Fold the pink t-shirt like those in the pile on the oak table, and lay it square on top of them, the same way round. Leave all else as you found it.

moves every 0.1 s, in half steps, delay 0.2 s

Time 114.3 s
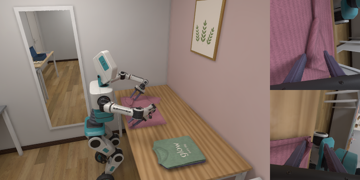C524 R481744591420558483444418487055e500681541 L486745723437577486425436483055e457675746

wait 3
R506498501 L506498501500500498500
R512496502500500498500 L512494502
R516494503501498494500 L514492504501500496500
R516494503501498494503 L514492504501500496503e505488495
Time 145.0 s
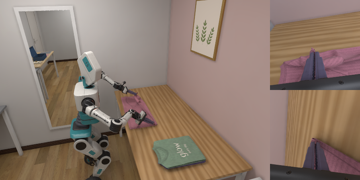C524 R538749600580557518444582487004e457693520 L497728718584551519521500402004e390675758

L488528498
L488528498501500496500
L492526499
L494522499500500498500
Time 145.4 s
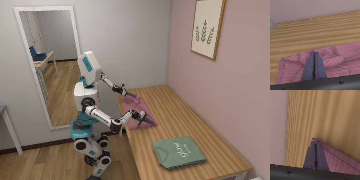C524 R538749600580557518444582487004e457693520 L494735718585548519521500402004e389679758

L496520497500500498500
L496520497
L496518499
L496518501
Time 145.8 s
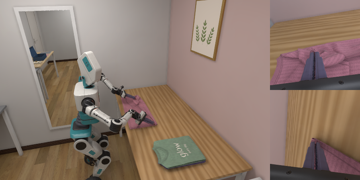C524 R538749600580557518444582487004e457693520 L493739718586547519521500402004e389681758

L496518499
L498516500
L498514500
L500512500
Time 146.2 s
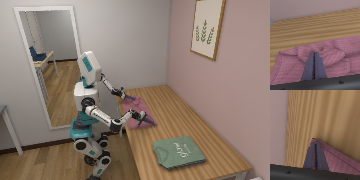C524 R538749600580557518444582487004e457693520 L493743717586547519521500402004e390683758

L500512500
hold
hold
hold
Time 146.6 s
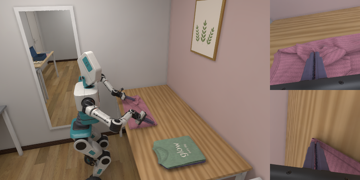C524 R538749600580557518444582487004e457693520 L493745717586547519522500402004e390684758

hold
L500500500e492516501
Le484530501
Le480536501
L500500500500500498500e482534499
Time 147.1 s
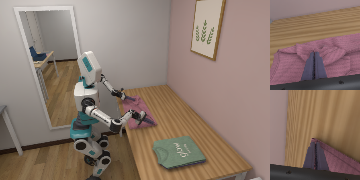C524 R538749600580557518444582487004e457693520 L493745717586547519521500402004e389687758

L500500500e484532497
Le482532497
Le485532496
Le485532496
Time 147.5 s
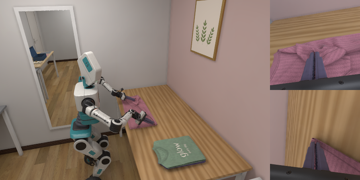C524 R538749600580557518444582487004e457693520 L493745717586547519521500402004e385694757

Le485534494
Le485534492
Le483534491
Le483536489
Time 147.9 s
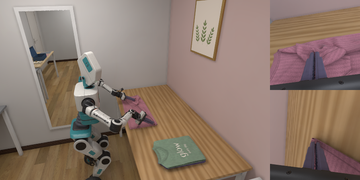C524 R538749600580557518444582487004e457693520 L493745717586547519521500402004e381701756

Le484538487
Le484540485
Le484542483
Le483544479
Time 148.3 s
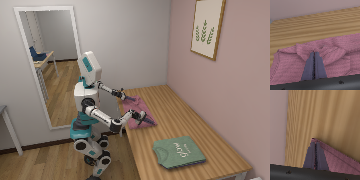C524 R538749600580557518444582487004e457693520 L493745717586547519521500402004e378709754

R500498500500500502500 L500494500e487538480
R500496500499500504500e500500500 L500482502500498502500e498520489
R500494500499500506500e500504500 L502472500e508502499
R500492500499500506500e500502500 L504466499499500504500e514490504
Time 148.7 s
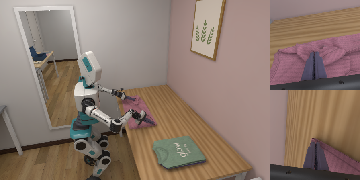C524 R538748600579558518443581487004e457693520 L493743718586547519522500402004e375716750

R502492500499500508500e502500502 L506464501499500504500
R502492500499500508500e503500505 L508462501499500504500
R504492501497500508500e503502505 L512462502499500504500
R504492501497500508500e505500507 L514462502497500506500
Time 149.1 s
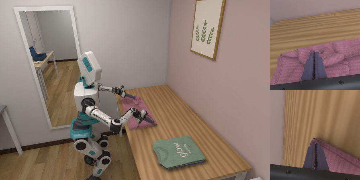C524 R538747600576563517438578486004e457693520 L494736718585550519522501402004e379714751

R504494501498500510500e507496509 L515462504499500506500
R506494501498500512500 L517458505499500506500
R508494501497500516500 L526456504499500506500
R510494502496500515500 L535452508499500506500
